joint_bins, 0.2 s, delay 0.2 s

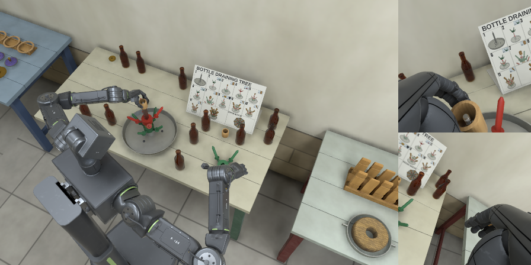R joints 138 86 -124 129 76 -72 45, 440 -330 436, 0 0 -100, 100 0 0, 81, tips 13 -10 103, 18 89 104, 3 90 105, -11 90 102, -24 88 86. L joints 19 74 -30 121 40 -57 83, 498 319 282, 19 -33 -93, -89 -46 -2, 31, tips 12 -17 105, 20 -60 105, 5 -62 105, -9 -36 47, -18 -35 43. Torso joints 797. Base. Camera -83 -683 1727, 38 39 -84, 70 -71 -1

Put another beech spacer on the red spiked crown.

128 128 128 128 128 128 128 255 128 128 128 128 128 128 128 128 128 128 128 128 128 128 128 121 122 124 122 116 136 130 52 128 128 128 128 128 128 128 128 128 128 128 128 128 128 128 128 128 128 128
